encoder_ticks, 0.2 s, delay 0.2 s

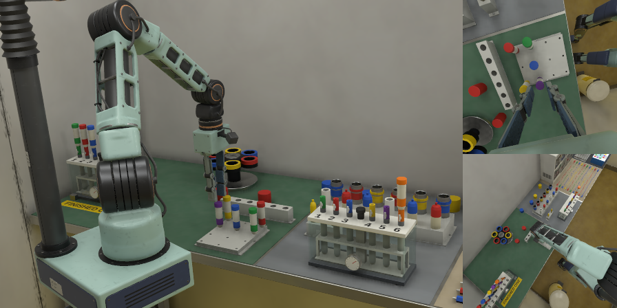R joints -59 31 -39 110 26 48 80, 432 207 984, -1 -1 -100, -96 -28 1, 32. Torso joints 408. Base. Camera -589 -1055 1640, 62 72 -32, 74 -67 -7
1378,2406,1600,3301,2342,2597,2953,32,408,0,0,2048

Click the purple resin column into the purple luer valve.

1383,2411,1605,3304,2349,2588,2946,32,408,0,0,2048
